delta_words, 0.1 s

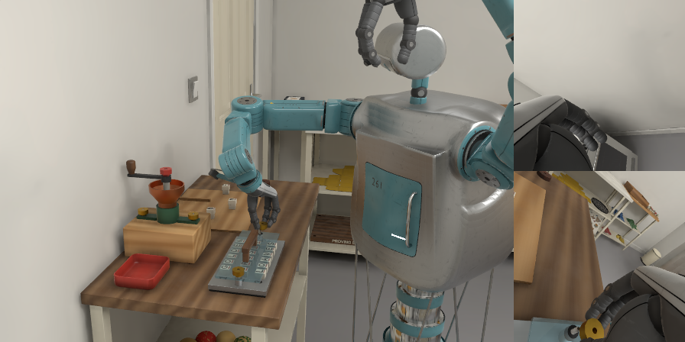R 19 546 1272, 0 100 0, 72 0 69, 19, tips 15 28 124, 24 62 125, 6 63 126. L 193 65 778, 0 100 0, 88 0 47, 45, tips 15 -17 124, 21 -77 125, 4 -77 125. Base. Camera 1471, 0 30 95, 100 -1 0

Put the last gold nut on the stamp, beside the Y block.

R right 0 tipaway 0 close 15t499512497i499496499m500492497 L right 1 tipaway 0 open 1t500500500i500500500m500500500 B500500500
